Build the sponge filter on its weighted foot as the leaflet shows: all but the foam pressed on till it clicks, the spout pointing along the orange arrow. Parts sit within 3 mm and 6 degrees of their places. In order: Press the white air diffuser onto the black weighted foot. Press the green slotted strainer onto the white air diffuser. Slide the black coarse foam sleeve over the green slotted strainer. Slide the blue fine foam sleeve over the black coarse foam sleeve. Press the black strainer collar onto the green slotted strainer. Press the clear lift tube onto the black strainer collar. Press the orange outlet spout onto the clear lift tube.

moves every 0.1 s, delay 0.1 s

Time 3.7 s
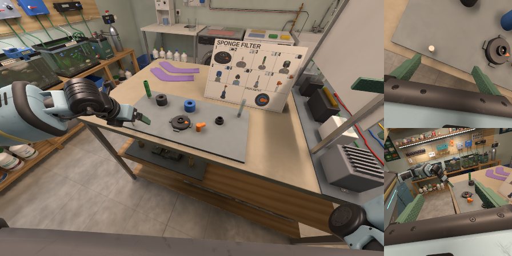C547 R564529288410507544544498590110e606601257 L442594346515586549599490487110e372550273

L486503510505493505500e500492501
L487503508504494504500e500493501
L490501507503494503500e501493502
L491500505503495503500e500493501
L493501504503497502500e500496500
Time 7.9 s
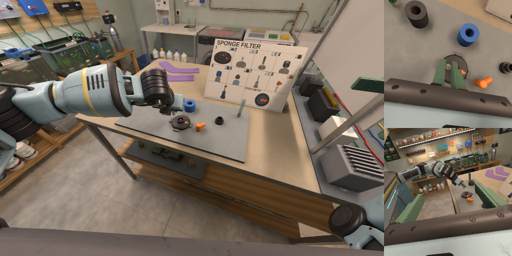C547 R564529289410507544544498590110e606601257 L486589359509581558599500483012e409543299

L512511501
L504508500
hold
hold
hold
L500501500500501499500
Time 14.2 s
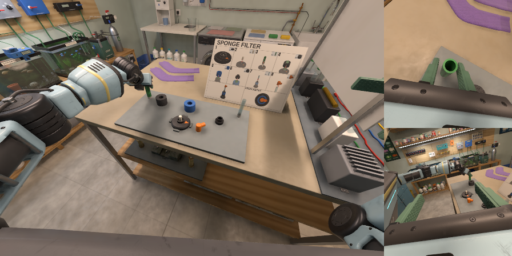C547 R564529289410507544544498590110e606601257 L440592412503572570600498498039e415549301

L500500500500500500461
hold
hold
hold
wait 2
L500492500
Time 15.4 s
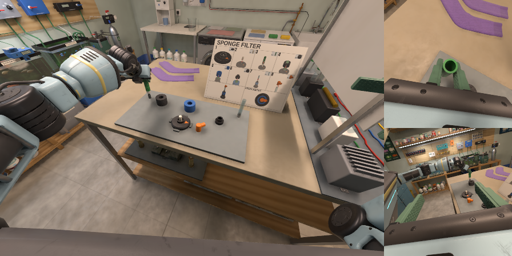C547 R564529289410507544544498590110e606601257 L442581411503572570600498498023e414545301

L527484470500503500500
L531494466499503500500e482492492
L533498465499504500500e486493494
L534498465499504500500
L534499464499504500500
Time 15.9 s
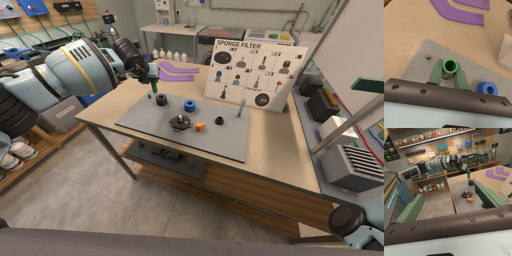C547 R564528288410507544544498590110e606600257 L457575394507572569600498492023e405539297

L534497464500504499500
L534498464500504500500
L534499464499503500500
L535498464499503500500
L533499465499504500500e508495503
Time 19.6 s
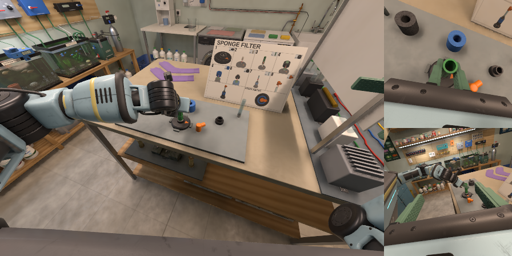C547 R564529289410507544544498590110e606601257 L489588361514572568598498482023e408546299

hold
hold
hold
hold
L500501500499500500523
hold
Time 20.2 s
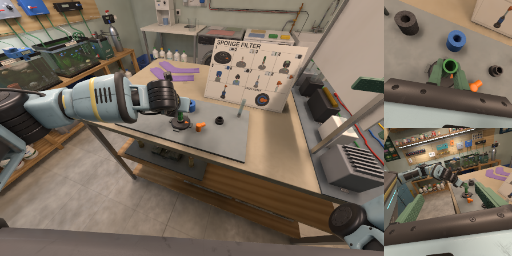C547 R564528288410507544544498590110e606601257 L489588360514572568598498482023e408545299

hold
hold
hold
hold
L499499490
L497497479
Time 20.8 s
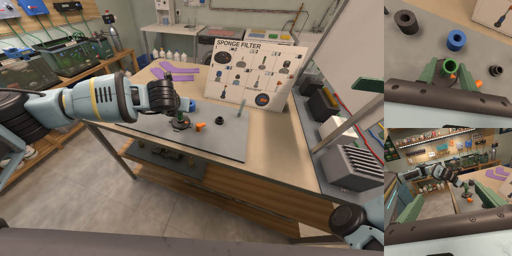C547 R564528288410507544544498590110e606601257 L489588360514573567598498482046e408545299

L495489472
L494478474500499500514
L499468495e498480499
L503463519499499501525
L503464535
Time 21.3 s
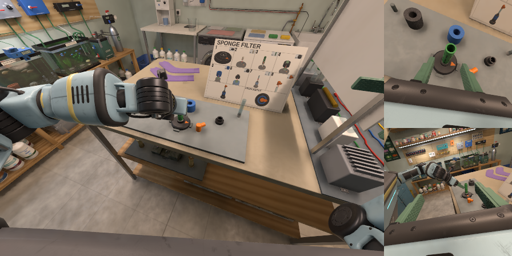C547 R564529289410507544544498590110e606601257 L487579350514572568598498482060e404541297

L499472540499499500515
L489488542500498500500
L479505541
L473521536500499501500
L469529531500499501500
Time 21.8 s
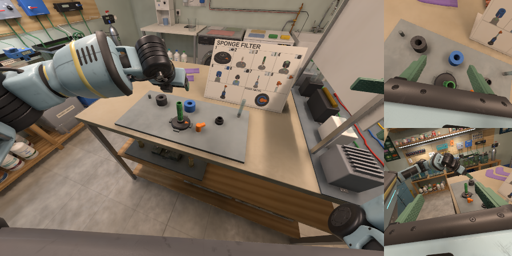C547 R564529289410507544544498590110e606601257 L483569371512573567599498485088e409537299

L469533527500499501500e492514498
L469533526
L471532525500499500500
L472530524
L479523519
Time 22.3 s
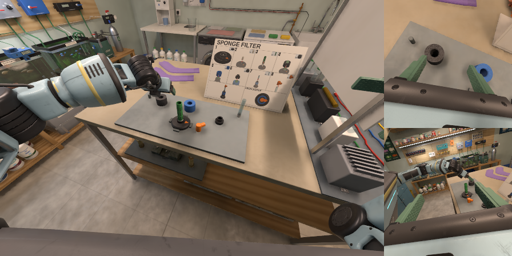C547 R564528288410507544544498590110e606601257 L467586387509574567599500487088e405545298

L485516513
L493508506
hold
hold
L500506505500499500492
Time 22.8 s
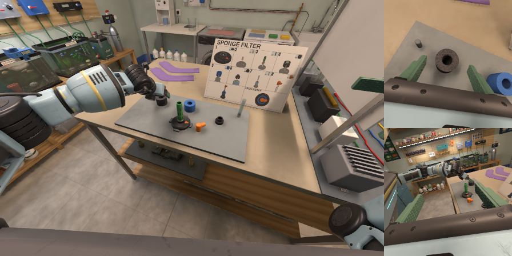C547 R564528288410507544544498590110e606601257 L460593393509574567599499487088e405549297

L501512510500499499485
L502517511
L501518510
L500515507
L500511504
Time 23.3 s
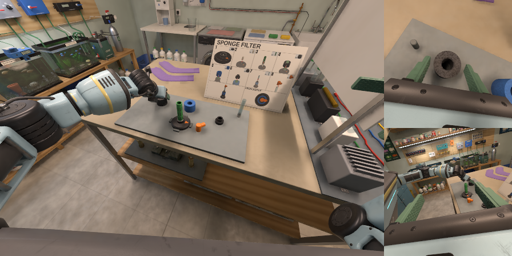C547 R564529288410507544544498590110e606601257 L460600398510574567599498488073e410552299

L501506502
L500502501
hold
L500500500500500500479
hold
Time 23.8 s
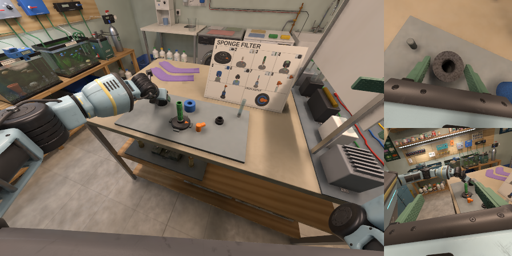C547 R564528288410507544544498590110e606601257 L460603399509574567599498488073e411554299

hold
hold
hold
hold
L501491498500500500496
L503481495
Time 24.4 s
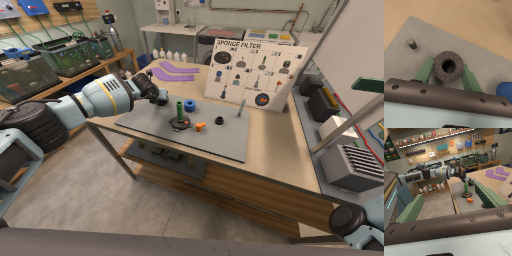C547 R564529288410507544544498590110e606601257 L460603399509574567599499488056e411554299

L508472488500501499500
L514468480e489481498
L519467474500501500500
L522470470
L523471469499501500500
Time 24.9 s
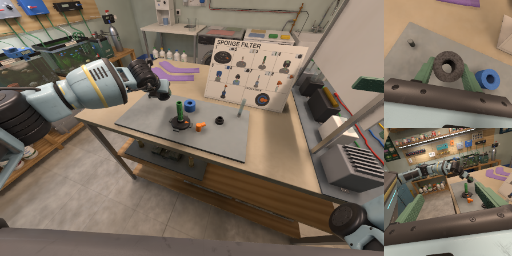C547 R564528288410507544544498590110e606600257 L467586389511573567599498486056e406546298

L523471468499502500500
L524471468
L524471468500501500500
L524472468499501500500
L523475469499501500500e506484501
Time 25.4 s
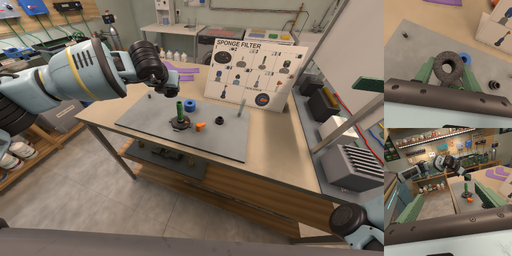C547 R564528288410507544544498590110e606600257 L480570371513574567599498484056e406538298

L520490473e506488501
L516507478500501500500e506498502
L509515488e503508502
L503515496e500509501
L501508500
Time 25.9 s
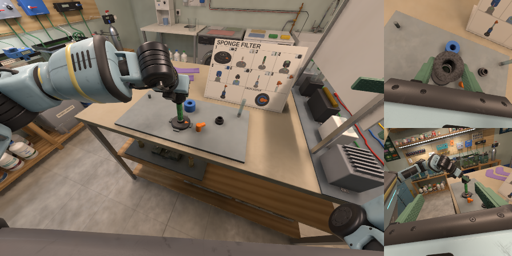C547 R564528288410507544544498590110e606601257 L488570359514574566598498482056e408535299

L500503500
hold
hold
L499502500
L499504499
L500506499
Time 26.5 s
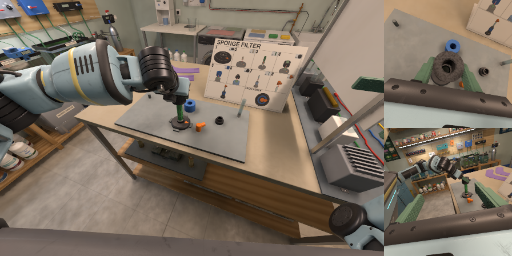C547 R564528288410507544544498590110e606600257 L488572359514574566598498482056e408537299

L500508500
L500512500
L500515500
L500522499
L500527499
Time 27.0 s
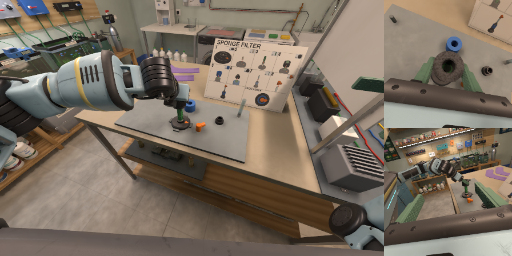C547 R564528288410507544544498590110e606600257 L488577359514574566598498482056e408540299

L500529500
L500529500e501512500
L500525499
L500519499
L500514500
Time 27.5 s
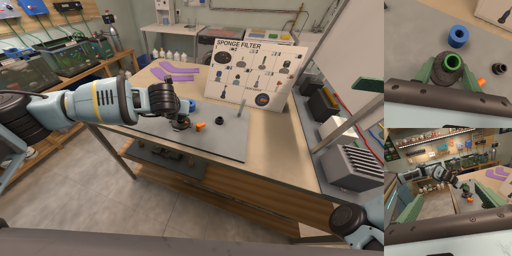C547 R564528288410507544544498590110e606601257 L488592359513574566598498482056e408547299

L500510500
L500505499
hold
hold
L500500500500500500524
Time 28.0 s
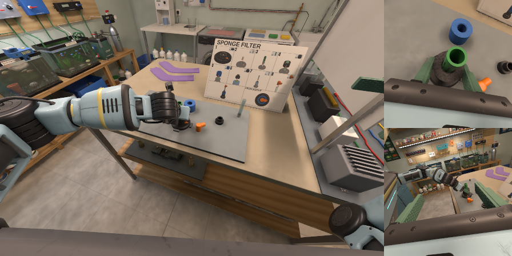C547 R564528288410507544544498590110e606601257 L488597359513574566598498482056e408550299

hold
hold
hold
hold
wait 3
R495504508 L499492494
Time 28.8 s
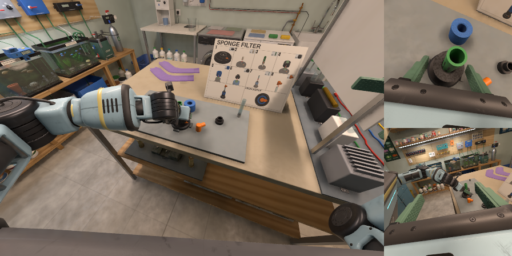C547 R564528288410507544544498590110e606601257 L488597359513574566598498482080e408550299

R488509516499501498500 L498481488
R482514525496502494500 L499469485
R478519533494503491493 L501459485499499500500e498476500
R476522538492504489500 L502452490499497500500e503471501
R475523539491505487485 L499452497499495500500e506472501
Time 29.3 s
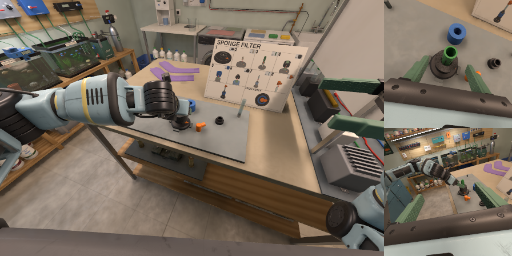C547 R557534299412516545546499589110e604600259 L488584353513574566598498483080e406543298

R474524539491506486500 L484459501499495501500
R475524539491506486493e495485521 L466470502499495501500
R475522538491506487500 L454483503499495500500
R475522538491506486500 L449495503498494500500
R476523539491506486500 L448500503499494501500
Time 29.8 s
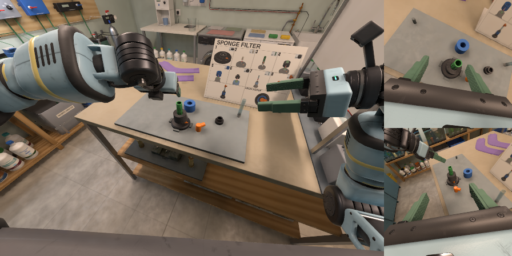C547 R543547320424545548554501584088e602593269 L475565353507575566600498492080e399533294

R476523539491505487500 L448501503499495501500
R476522538491505487500 L447502502499495501500e467500475
R476521537492505488500 L447502502499495501500
R475521538495504491500e473487519 L448501503499495501500
R474521539497502495500 L452501503499496500500
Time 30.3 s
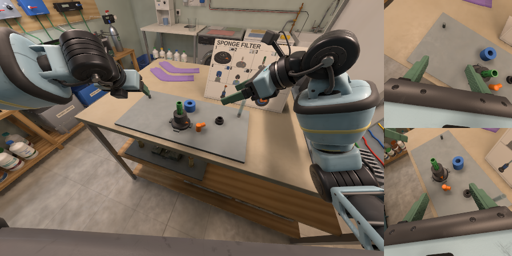C547 R529560341443569544561501579088e593582282 L446565354499576565600500502080e381535282

R473519539 L463501502499497500500
R473518538 L475501501
R474519538 L488500501
R474519539
R473521539
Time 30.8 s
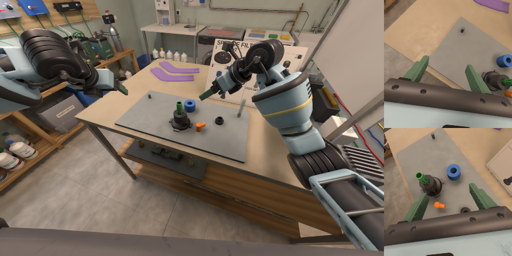C547 R515571362447573542563500578088e579577289 L429566355496577564600500506080e372537273

R474523536
R478529530
R483533524
R491529515
R496521506e492508497
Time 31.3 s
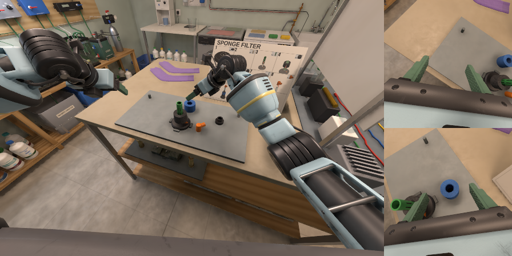C547 R502586380447573542563500578088e565572293 L429566355496577564600500506080e372537273

R499512502
hold
hold
hold
R496509502500500500493
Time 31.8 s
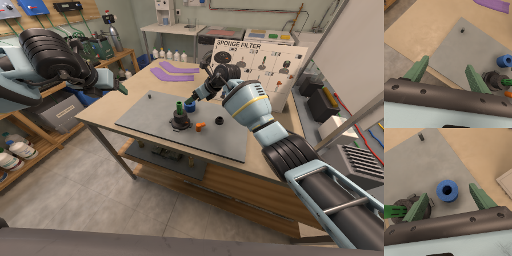C547 R501591382446573543563500578088e562574292 L429565355496577564600500506080e372537273

R492518504500500500485
R490522504
R490523504
R492520504
R495514503
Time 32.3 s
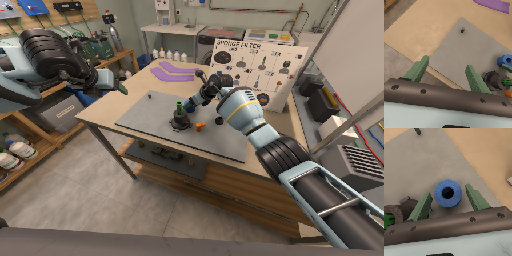C547 R496602384446573543563500578073e558575291 L429565355496577564600500506080e372537273

R498506501
hold
hold
R500500500500500500479
hold
hold
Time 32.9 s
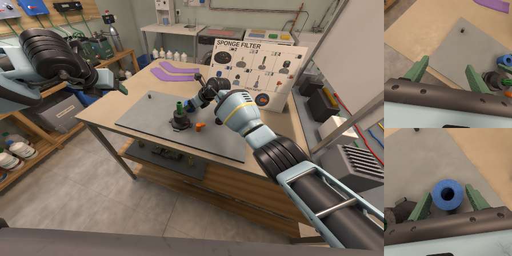C547 R496604384447573543563500578069e557575291 L429565355496577564600500506080e372537273

R500500500
hold
R500500500500500500494
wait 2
R500491500
R500480501500501500500
R500467501500503500500
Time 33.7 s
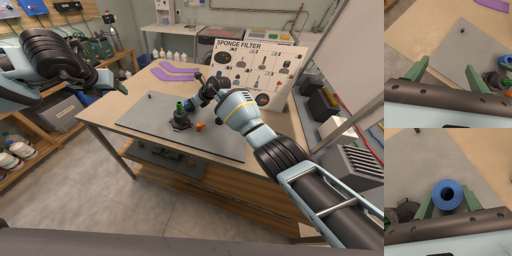C547 R496602384446573543563500578057e557574291 L429565355496577564600500506080e372537273

R500459500500505500500
R499455497500506500500
R498455492500507500500e500490503
R494458483500507500500
R489466473500507500500
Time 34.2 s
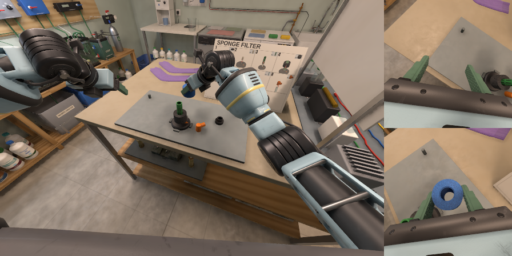C547 R495579382451572549571500570057e558568294 L429565355496577564600500506080e372537273

R486476465500507500500
R484485461499507500500
R485493462499505500500
R487500468499503500500
R491508479e496514494
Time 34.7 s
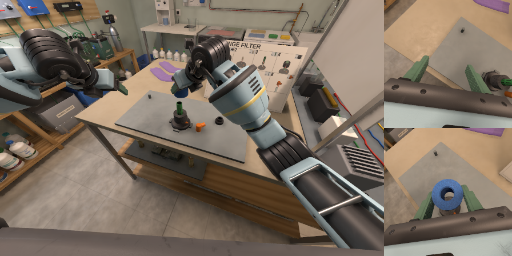C547 R488569363457572554579500561057e559572292 L429566355496577564600500506080e372537273

R495512489
R498508497 L500500500
hold
R500500500
hold
hold
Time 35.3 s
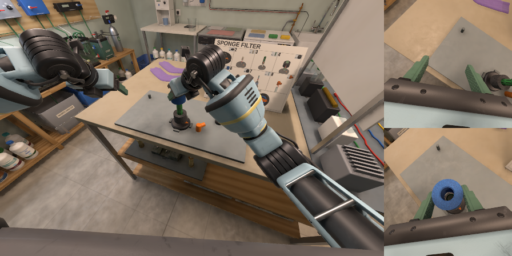C547 R486572358458573554579501561057e558577290 L429565355496577564600500506080e372537273

R501502500
R502504500
R501506500
R500508500
R500509499
R500511499
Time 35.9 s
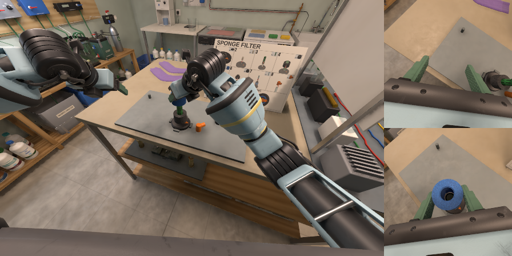C547 R486574358458573554579501561057e558578290 L429566355496577564600500506080e372537273

R500516500
R500522500
R500521500
R500517500
R500514500
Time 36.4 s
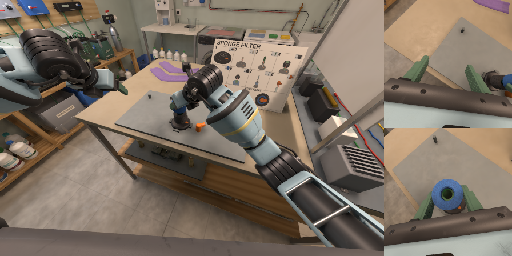C547 R486583358458573554579501561057e560583287 L429566355496577564600500506080e372537273

R500510500
R500505500
hold
hold
R500500500500500500523
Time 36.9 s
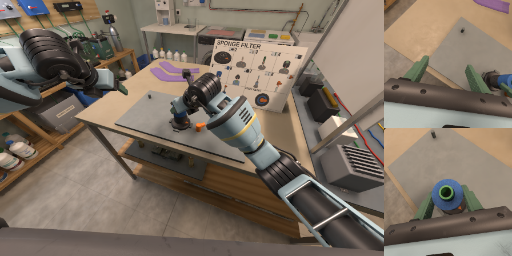C547 R486588358458573554579501561057e561586286 L429566355496577564600500506080e372537273

hold
hold
hold
hold
hold
R504492496
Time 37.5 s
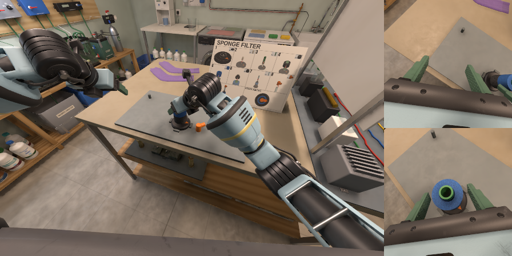C547 R486588358458573554579501561080e561586286 L429566355496577564600500506080e372537273

R508482491
R511470489500501500500
R511461489500502500497
R510454494499505500500e506470515
R511454500498508499497e511458519
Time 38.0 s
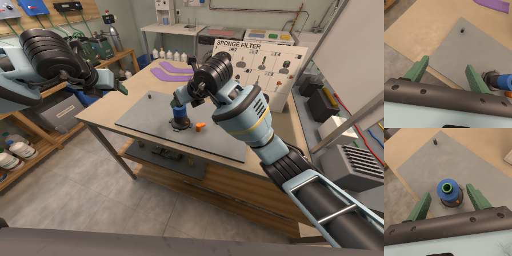C547 R491573354459573555581501559077e563582288 L429565355496577564600500506080e372537273

R521467503498509499500e517464514
R532485504498509499496e526478506
R536509503498510499500e528499497
R536529502498510499500
R534538501498509499500
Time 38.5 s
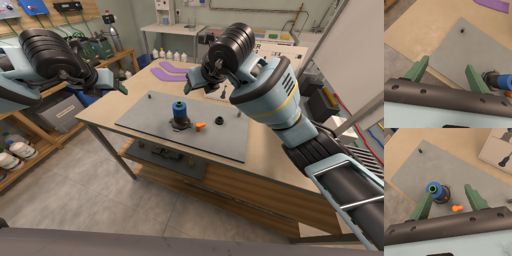C547 R505566355471576559590501544070e574568293 L429565355496577564600500506080e372537273

R533539501498510499500
R534540500498510499500
R533539500498509499500
R533538501498509499500
R530535501499507499500
